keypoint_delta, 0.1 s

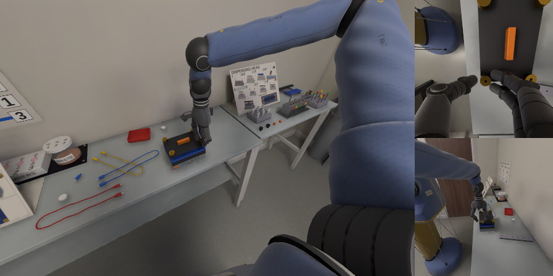R -25 467 517, 0 100 0, -42 0 91, 26, tips 0 -25 177, 15 24 178, -15 23 179. Base. Camera 591, 0 66 75, 100 0 0

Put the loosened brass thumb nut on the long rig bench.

R500501500497501507502501495t500506500i500495500m500494500 B500500500
